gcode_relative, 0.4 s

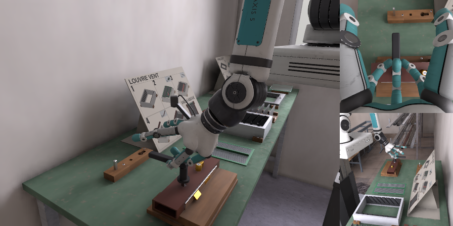R 277 414 120, 61 12 -78, -53 -67 -52, 80, tips 0 -113 134, 103 -33 136, 11 11 144, 9 -12 120, -15 -7 145. Base. Camera -66 808 423, 63 -70 -32, -74 -67 1

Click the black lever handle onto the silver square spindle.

G91 G1 X-0.8 Y-1.0 Z-15.0 A0.4 B-1.5 C0.0 S66.1
